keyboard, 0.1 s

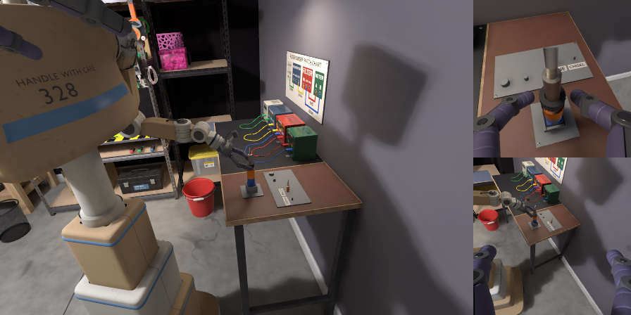R -169 -3 260, 41 54 73, 90 -11 -42, 126, tips 0 -74 146, 0 74 147. L 18 495 846, 77 63 -7, -8 -1 -100, 41, tips 0 29 146, 0 -29 146. Base. Camera 1468, -3 48 88, 100 7 0

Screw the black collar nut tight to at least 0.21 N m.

L> q1 j1
